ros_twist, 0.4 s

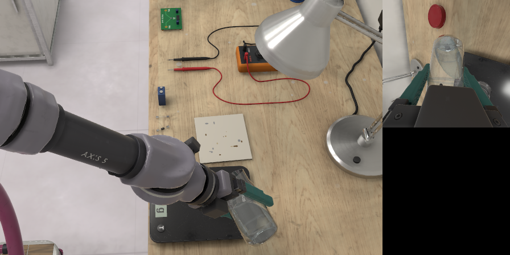R 110 -826 108, 7 -64 -77, -2 77 -64, 67. Camera -262 -700 901, 58 -3 -82, -5 -100 0

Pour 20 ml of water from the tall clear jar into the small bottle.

twist: {linear: {x: -0.001, y: 0.031, z: -0.010}, angular: {x: -0.06, y: 0.05, z: 0.06}}
gripper: {position: 0.057}
